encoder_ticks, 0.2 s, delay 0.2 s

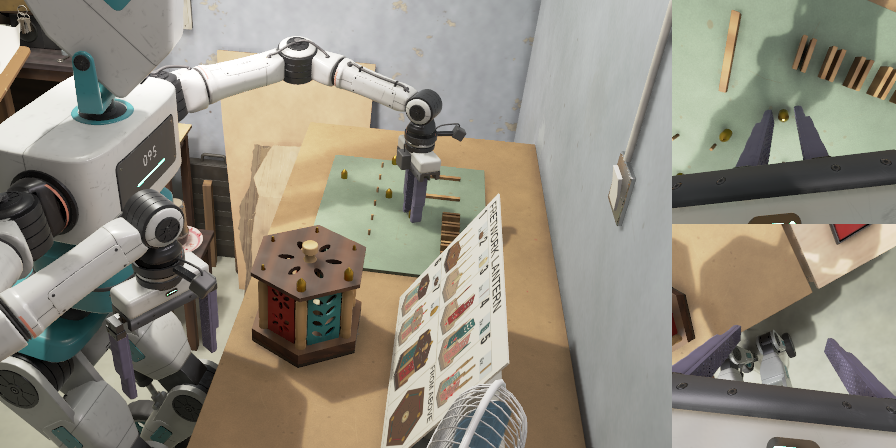R joints 99 74 -75 129 -72 107 -91, 318 -299 147, 0 0 -100, -50 -87 0, 128. L joints 99 50 -108 66 100 -82 48, 556 411 24, 0 0 -100, 55 -83 0, 32. Torso joints 268. Base. Camera 735 -1008 948, -20 80 -56, 96 27 4
3175,2886,1200,3520,1226,3261,1008,128,3177,2617,817,2802,3184,1114,2597,32,268,0,0,2048

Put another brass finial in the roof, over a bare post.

3175,2887,1200,3520,1226,3261,1008,128,3176,2617,817,2800,3184,1114,2600,0,268,0,0,2048
